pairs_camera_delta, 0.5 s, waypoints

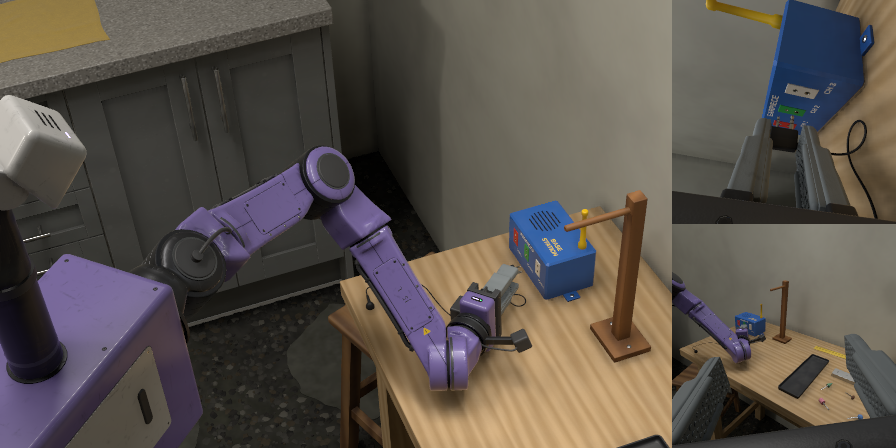R -66 319 1104, 62 -50 60, 75 16 -65, 94. L 278 91 1814, 53 -57 62, 11 78 62, 23. Camera 1339, -8 -75 -65

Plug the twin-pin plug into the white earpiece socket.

R: position x=+0 y=+0 z=+0 | L: position x=+7 y=-1 z=+7 rotation rx=+1.9 ry=-0.5 rz=+1.7 grip=-23
